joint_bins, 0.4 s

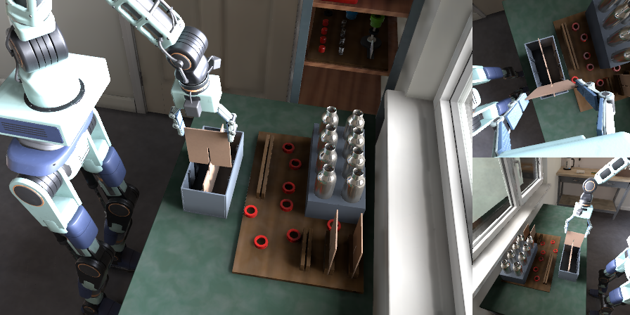R joints 41 19 35 122 -1 41 -98, 433 -23 271, 6 18 -98, 100 0 6, 113. Torso joints 452. Base. Camera 669 -811 1101, -13 65 -75, 98 21 1

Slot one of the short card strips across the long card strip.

126 131 127 130 125 124 128 194 128 128 128 128
